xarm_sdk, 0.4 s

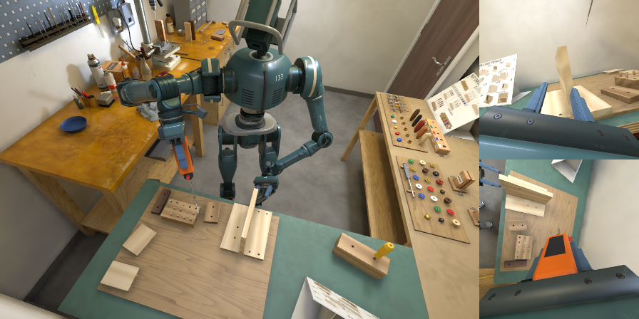R 497 -322 454, 44 14 -89, 90 1 45, 42. L 415 -28 96, 85 -49 21, -38 -83 -41, 44. Base. Camera 976 -255 978, -66 14 -74, 15 99 5
right.set_servo_cartesian([497.5, -321.5, 453.7, 153.4, -6.8, 93.8])
right.set_gripper_position(323)
left.set_servo_cartesian([415.0, -28.1, 95.7, -63.0, -62.7, -144.2])
left.set_gripper_position(343)
base.move(0.0, 0.0, 0.0)

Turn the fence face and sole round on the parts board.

right.set_servo_cartesian([497.1, -321.4, 454.9, 153.3, -6.9, 93.8])
right.set_gripper_position(246)
left.set_servo_cartesian([410.1, -48.2, 75.4, -59.5, -85.9, -144.3])
base.move(0.0, -0.1, 0.0)
